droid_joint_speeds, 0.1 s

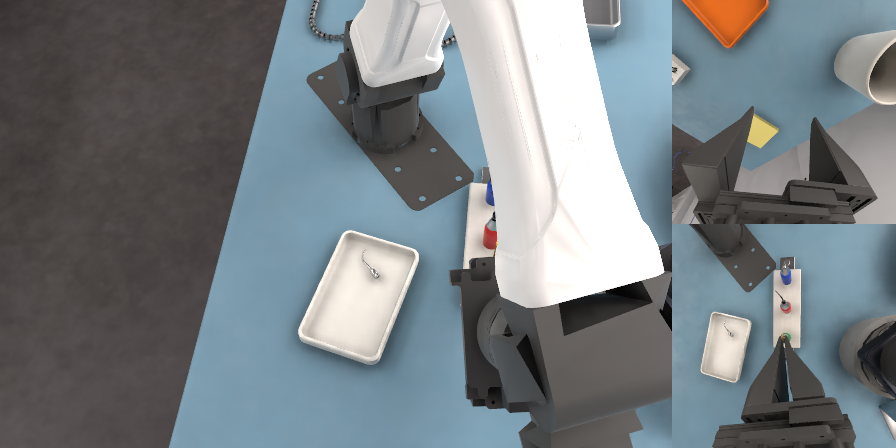R joints 73 25 102 83 84 11, 93 -95 907, -25 -45 -86, -87 49 -1, 4. L joints 1 26 75 80 91 1, 397 296 959, -3 2 -100, 0 100 2, 75. Camera 334 140 1470, -24 -50 -83, -85 52 -7

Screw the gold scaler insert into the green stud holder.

[-0.56, -0.35, 0.42, -0.30, -0.42, 0.83, 1.00, 0.00, 0.00, 0.00, 0.00, 0.00, 0.00, 0.00]
